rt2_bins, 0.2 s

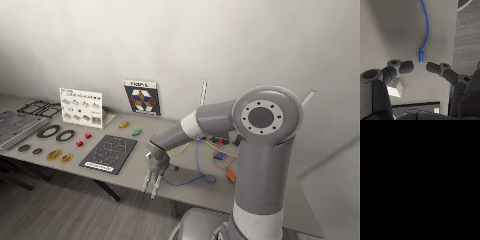R 312 341 58, 2 6 -100, -97 25 0, 24, tips 0 -25 158, 30 125 157, 0 23 160, -30 122 159. Base. Camera 23 173 752, 73 14 -67, 19 -98 0

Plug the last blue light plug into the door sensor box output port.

0 125 130 121 129 127 129 215 128 128 128 128 128 128 128 128 128 128 128 128 128 128 128
